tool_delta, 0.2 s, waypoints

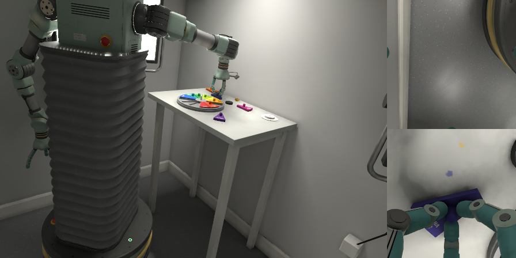R 206 401 1567, 0 100 0, -61 1 -79, 14, tips 0 -14 147, 14 8 146, -13 8 146. L -719 832 1287, 0 100 0, 98 0 -18, 142, tips 0 82 147, 71 -41 147, -71 -41 147. Base. Camera 1288, 5 38 92, 99 -13 0

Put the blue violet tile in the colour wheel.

R500500494500500499486t500512494i486491492m515492491 L500500500500500500500 B501500500
